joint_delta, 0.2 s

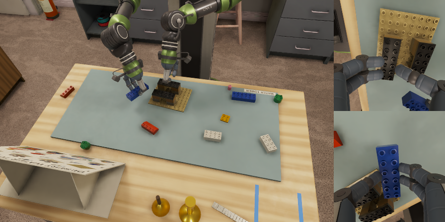R joints -6 -6 95 32 -66 121, 461 -128 88, 0 -2 -100, -54 -84 1, 25, tips 0 -20 144, 12 22 146, -12 22 146. L joints -45 -10 100 -29 -61 -130, 376 -7 90, 0 0 -100, 100 -5 0, 16, tips 0 17 129, 12 -16 130, -12 -16 130. Torso joints 727. Base. Camera 1065 199 816, -57 -20 -80, -24 97 -6

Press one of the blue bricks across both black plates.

R441491528508455469485t500530485i500474489m500474490 L545463550454424607542t500525511i500477511m500477511 B500500500
